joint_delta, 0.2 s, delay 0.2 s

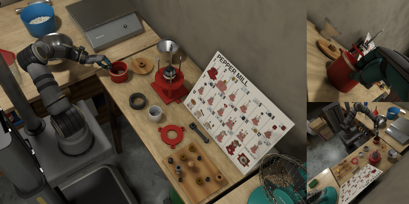R joints -98 53 -35 95 -40 76 133, 359 285 56, 44 -40 -80, 59 -55 59, 1, tips 13 32 104, 18 45 105, 4 46 106. Torso joints 572. Base. Camera -2 -683 1183, 31 49 -81, 84 -54 0

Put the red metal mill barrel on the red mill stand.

R481431464524465527468499t504528485i498479489m500489494 B500500500
